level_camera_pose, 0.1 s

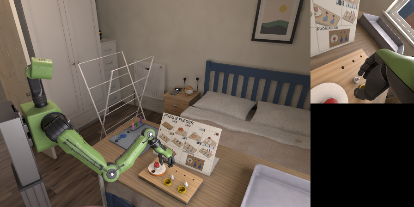R 47 883 990, -3 100 -8, 97 1 -25, 31, tips 15 24 125, 23 69 125, 6 71 125, -10 40 66. Base. Camera 995, -1 44 90, 100 2 0
R512721498497600492597501475031t500500500i500500500m500500500r500500500 B500500500

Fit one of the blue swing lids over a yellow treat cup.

R505721507498600492599501490028t500500499i500499499m500499500r499500500
